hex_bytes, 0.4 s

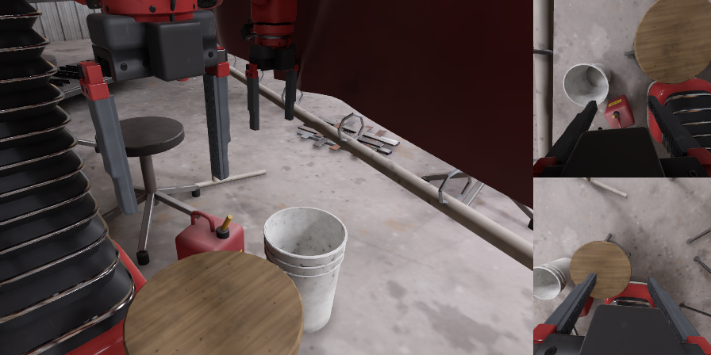R -80 158 279, 1 100 1, -77 1 -64, 80. L 12 237 667, 0 100 -2, -76 -1 -66, 80. Camera 978, 0 48 87, 100 0 0

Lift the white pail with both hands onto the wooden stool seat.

72E64B7DD95C7F38E90008E180C9F368DAA66BB000
